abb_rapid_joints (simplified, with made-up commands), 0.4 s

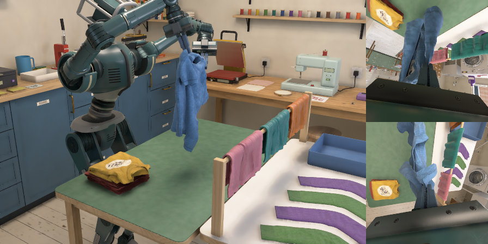R joints 126 17 -86 71 -77 98 -52, 514 -51 1306, 36 8 -93, 87 32 37, 4. L joints 137 50 -121 105 132 -45 -17, 497 117 1219, 38 -63 -68, 86 51 0, 2. Torso joints 421. Base. Camera 1316 -1307 1534, -52 79 -33, 84 55 0
T_ROB_R: MoveAbsJ [125.6,16.6,-86.0,71.3,-77.1,98.3,-52.3], v10, fine, tool0;
T_ROB_R: g_MoveTo 3.7;
T_ROB_L: MoveAbsJ [137.4,49.9,-120.6,104.7,132.3,-45.0,-17.3], v10, fine, tool0;
T_ROB_L: g_MoveTo 2.3;
Set_torso [420.5];
Set_base [0.0,0.0,0.0];

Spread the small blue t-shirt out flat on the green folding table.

T_ROB_R: MoveAbsJ [125.9,17.4,-86.5,73.0,-77.6,97.4,-44.2], v20, fine, tool0;
T_ROB_R: g_MoveTo 0.3;
T_ROB_L: MoveAbsJ [141.8,43.3,-120.5,95.9,132.6,-57.8,-22.1], v100, fine, tool0;
T_ROB_L: g_MoveTo 0.3;
Set_base [0.0,-0.2,0.0];
